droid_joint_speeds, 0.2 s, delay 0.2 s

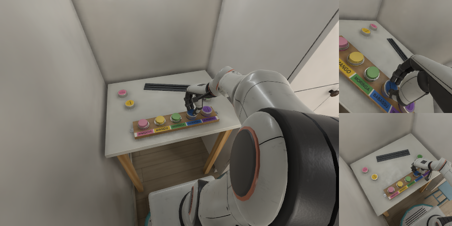R joints 28 -12 132 28 42 -75, 486 -112 72, 0 1 -100, 99 16 0, 22, tips 22 45 176, 33 86 177, 9 88 177, -14 57 94, -30 55 85. Torso joints 418. Camera 13 137 623, 65 -17 -74, -25 -97 0

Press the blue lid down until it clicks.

[0.01, -0.01, 0.01, 0.00, 0.00, -0.01, 0.79, 0.000, 0.000, 0.000, 0.001, 0.006, -0.001, 0.000, 0.000, 0.000, 0.000, 0.000, 0.000, 0.000, 0.000, 0.000, -0.001]
